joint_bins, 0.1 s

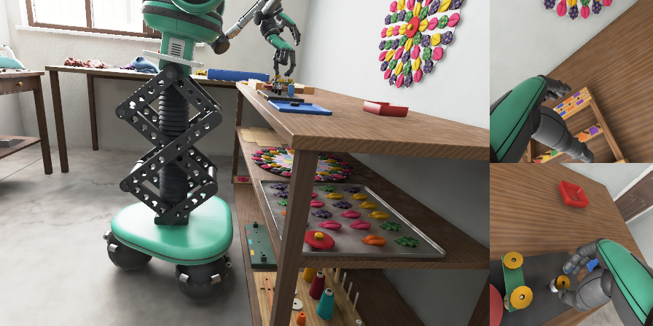R joints 115 10 -110 118 78 -99 149, 379 -3 906, 0 0 -100, 73 -68 0, 29, tips 15 25 125, 24 69 125, 6 69 125, -10 40 65, -22 40 58. L joints 29 59 13 117 61 -99 16, 468 392 1051, 0 0 -100, -100 0 0, 96, tips 15 12 123, 21 -106 124, 4 -106 125, -13 -107 122, -28 -104 102. Torso joints 232. Base. Camera 119 -1169 916, 12 94 -31, 99 -10 9

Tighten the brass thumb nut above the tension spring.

128 128 128 128 128 128 128 79 128 128 128 128 128 128 128 128 128 128 128 128 128 128 128 128 128 128 128 128 128 128 255 128 128 128 128 128 128 128 128 128 128 128 128 128 128 128 128 128 128 128
